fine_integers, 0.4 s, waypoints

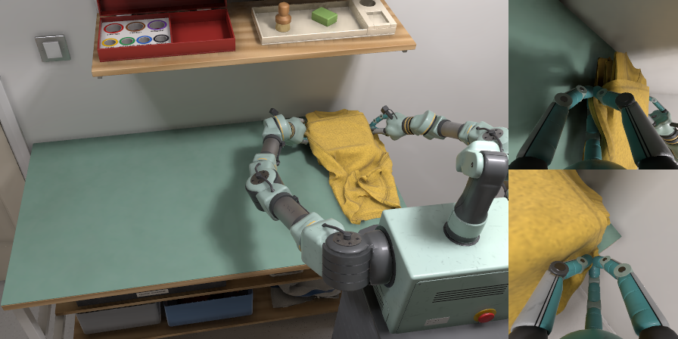R 803 -134 800, 69 47 -56, 53 -84 -5, 0, tips 0 -10 148, 5 4 148, -6 5 148. L 783 130 820, 59 -51 -62, 52 -34 78, 0, tips 0 6 147, 5 -2 147, -8 -6 148. Base. Camera -551 503 1993, 70 -11 -70, -14 -99 1
80278,-13374,80016,-24408,-6749,-12803,0,0,-986,14816,452,426,14803,-554,535,14832,78292,13049,81967,20278,10315,4126,0,0,606,14746,534,-238,14719,-823,-604,14804,0,0,0

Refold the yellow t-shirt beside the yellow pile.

80433,-13362,80102,-24403,-6746,-12804,3905,0,1932,12844,-2708,-1599,11740,2810,-1599,11749,78292,13047,81963,20283,10313,4127,3766,0,-2118,12792,-2571,1494,11821,2555,1506,11820,-1,1,0
